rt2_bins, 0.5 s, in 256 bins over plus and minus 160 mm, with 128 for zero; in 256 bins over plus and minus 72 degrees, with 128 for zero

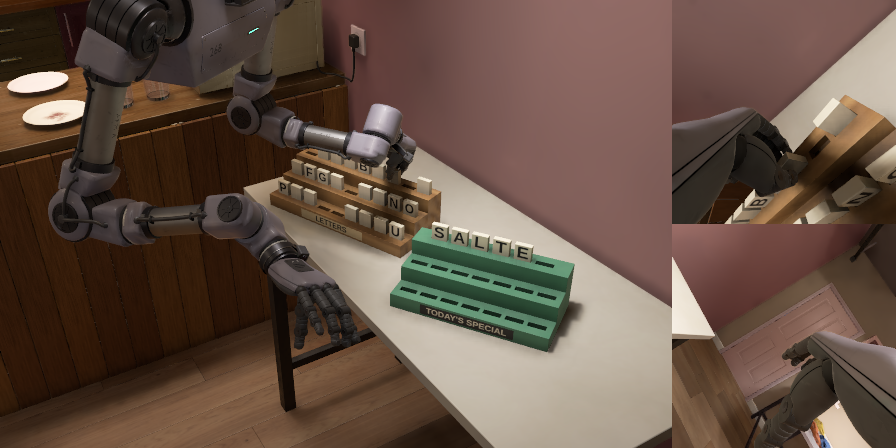R 422 -327 214, 38 -48 -79, 86 -13 49, 96, tips 15 -12 123, 26 105 124, 5 106 125, -16 106 122, -40 102 103. L 234 383 132, -32 12 -94, -22 -97 -5, 17, tips 15 -31 125, 22 -63 126, 5 -62 125, -11 -40 66, -27 -38 59. Base. Camera 876 -1097 965, -41 75 -52, 89 46 -4

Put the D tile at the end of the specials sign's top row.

0 128 128 128 128 128 128 0 128 128 128 128 128 128 128 128 128 128 128 128 128 128 128 128 128 128 128 128 128 255 128 119 128 127 135 128 128 134 128 128 128 128 128 128 128 128 128 128
